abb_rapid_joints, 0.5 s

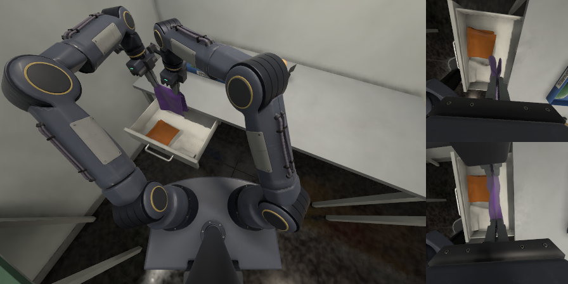R joints -45 56 -8 53 -4 76 -25, 509 160 1041, 7 15 -99, 91 -41 0, 3. L joints 12 37 21 62 -23 88 -107, 555 260 1041, -6 -16 -99, 91 -41 1, 4. Torso joints 494. Base. Head 0 63. Camera 36 4 1487, 45 0 -89, 0 -100 0
T_ROB_R: MoveAbsJ [-45.0,55.5,-8.5,53.2,-4.2,75.6,-25.3], vmax, fine, tool0;
T_ROB_R: g_MoveTo 3.2;
T_ROB_L: MoveAbsJ [12.4,36.9,21.2,61.5,-23.3,88.5,-106.6], vmax, fine, tool0;
T_ROB_L: g_MoveTo 3.9;
Set_torso [493.7];
Set_base [0.0,0.0,0.0];
Set_head [-0.1,63.0];

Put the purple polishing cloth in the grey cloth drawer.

T_ROB_R: MoveAbsJ [-45.1,55.7,-8.4,53.0,-4.2,75.7,-25.2], vmax, fine, tool0;
T_ROB_R: g_MoveTo 0.0;
T_ROB_L: MoveAbsJ [12.6,36.9,21.2,61.5,-23.2,88.5,-106.7], vmax, fine, tool0;
T_ROB_L: g_MoveTo 0.0;
Set_base [-1.0,5.1,0.3];
